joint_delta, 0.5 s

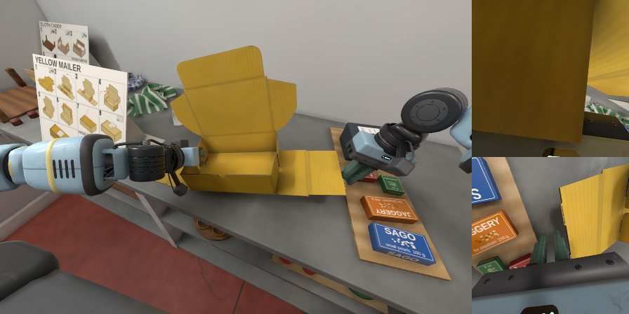R joints 124 40 -90 90 101 -80 48, 572 -172 861, -1 26 -96, -3 96 26, 14. L joints 108 61 -93 123 22 -56 94, 587 246 825, 80 -13 -58, -3 97 -26, 2. Torso joints 317. Base. Camera 220 22 1220, 68 19 -71, 27 -96 0

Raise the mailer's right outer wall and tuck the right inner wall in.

R516451492493499502545500 L514443482502479379449498 B500500500
